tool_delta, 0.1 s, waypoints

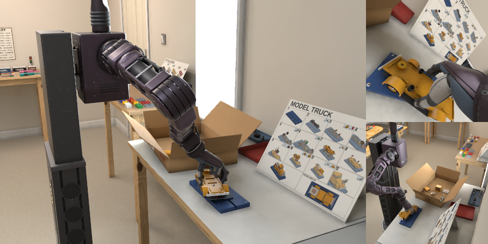R 87 520 1101, 1 100 0, 99 -1 14, 56, tips 13 4 105, 20 73 105, 5 73 105, -9 35 47, -18 35 43. Base. Camera 575, 0 28 96, 100 1 0

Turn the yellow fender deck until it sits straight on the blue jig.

R503521500500500472486t501523498i499488499m500489498r501499501l501499501 B500500500
